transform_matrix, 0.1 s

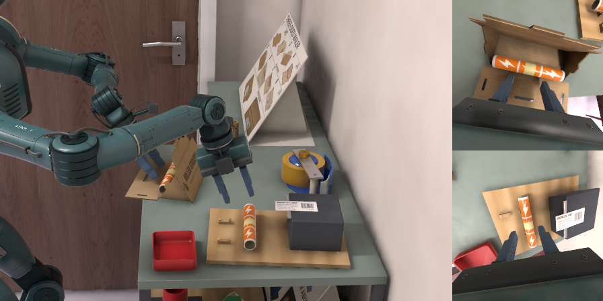R 607 -305 109, 34 -4 -94, 93 -15 34, 43. L 457 -22 32, 55 -20 -81, -34 -94 0, 55. Base. Camera 309 -1665 904, 17 88 -45, 98 -18 3
right matrix: 0.159 0.928 0.337 0.607 0.987 -0.154 -0.042 -0.305 0.013 0.340 -0.940 0.109; gripper: 0.043
left matrix: 0.762 -0.344 0.549 0.457 -0.276 -0.939 -0.204 -0.022 0.586 0.004 -0.810 0.032; gripper: 0.055
base: 0.000 0.000 0.000

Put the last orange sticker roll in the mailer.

right matrix: 0.158 0.926 0.343 0.617 0.987 -0.152 -0.046 -0.312 0.009 0.346 -0.938 0.097
left matrix: 0.762 -0.344 0.549 0.457 -0.276 -0.939 -0.205 -0.022 0.586 0.004 -0.810 0.032
